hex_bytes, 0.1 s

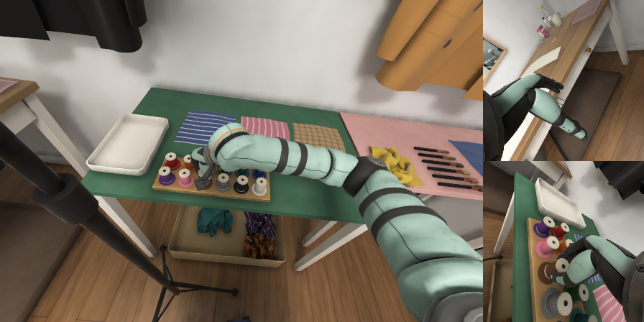R -61 427 312, 0 100 0, -66 0 75, 22, tips 13 20 104, 17 54 105, 3 54 105. L -590 320 -1, 0 100 0, 90 0 -44, 81, tips 13 10 103, 18 -89 104, 3 -89 105. Base. Head -20 32. Camera 487, 8 75 65, 99 -11 0

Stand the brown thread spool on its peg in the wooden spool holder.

8017FF821800800800EA6800800800800800800800800800800800800800800800000800800800800800800800800800800800800800800
